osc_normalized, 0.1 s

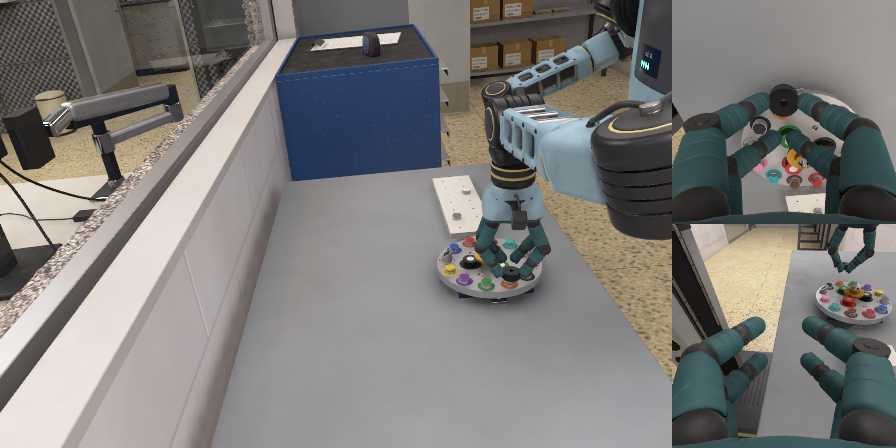R 215 -250 110, -9 96 -27, 100 9 0, 30, tips 19 -23 131, 19 23 131, -19 23 131, -19 -23 131. L 343 67 74, 0 1 -100, 99 -16 0, 20, tips 18 18 131, 19 -19 131, -19 -9 129, -19 10 129. Base. Camera 540 767 531, 7 -88 -46, -99 -2 -11

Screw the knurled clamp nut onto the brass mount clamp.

[0.000, 0.000, 0.000, 0.000, 0.000, 0.000, 0.48, 0.000, 0.000, 0.000, 0.000, 0.000, 0.000, 0.000, 0.000, 0.000, 0.000, 0.000, 0.000, 0.021, -0.122, 0.011, 0.002, -0.001, 0.082, 0.91, 0.000, 0.000, 0.000, 0.000, -0.006, 0.003, 0.000, -0.006, 0.006, 0.000, 0.008, 0.007, 0.000, 0.000, 0.000]
